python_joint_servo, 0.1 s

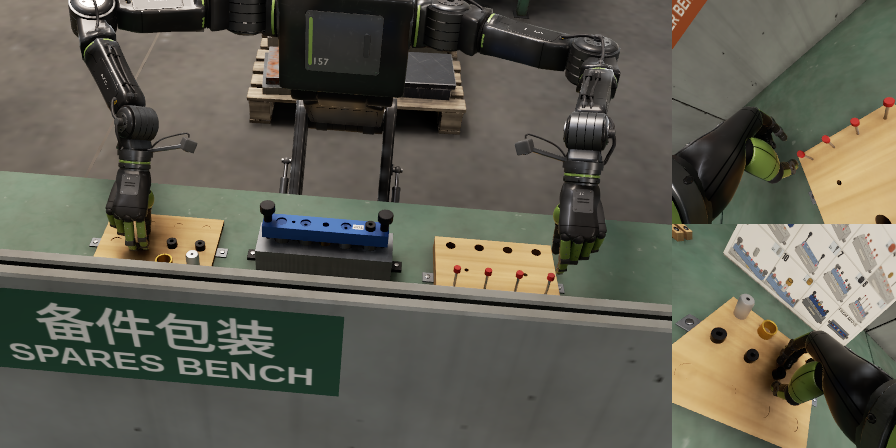R joints 106 70 -122 107 60 -44 51, 505 -352 828, 0 0 -100, 100 1 0, 27, tips 16 26 125, 24 67 125, 6 68 125, -10 40 66, -21 39 59. L joints 99 65 -93 81 81 -60 19, 584 421 945, 1 0 -100, -100 -1 -1, 20, tips 15 -22 125, 15 -72 125, 6 -43 75, -10 -40 66, -22 -39 60. Torso joints 332. Base. Camera 1545 74 1869, -73 -3 -68, -8 100 4
right.servo_j([1.855, 1.230, -2.137, 1.875, 1.053, -0.777, 0.893])
right.gripper.move(0.027)
right.move_thumb(0.016, 0.026, 0.125)
right.move_index(0.024, 0.067, 0.125)
right.move_middle(0.006, 0.068, 0.125)
right.move_ring(-0.010, 0.040, 0.066)
right.move_little(-0.021, 0.039, 0.059)
left.servo_j([1.725, 1.134, -1.626, 1.420, 1.414, -1.039, 0.340])
left.gripper.move(0.020)
left.move_thumb(0.015, -0.022, 0.125)
left.move_index(0.015, -0.072, 0.125)
left.move_middle(0.006, -0.043, 0.075)
left.move_ring(-0.010, -0.040, 0.066)
left.move_little(-0.022, -0.039, 0.060)
torso.move(0.332)
base.move(0.000, 0.000, 0.000)

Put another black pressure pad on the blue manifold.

right.gripper.move(0.017)
right.move_thumb(0.015, 0.031, 0.125)
right.move_index(0.024, 0.063, 0.125)
right.move_middle(0.006, 0.063, 0.125)
left.move_index(0.015, -0.072, 0.126)
left.move_little(-0.021, -0.039, 0.060)
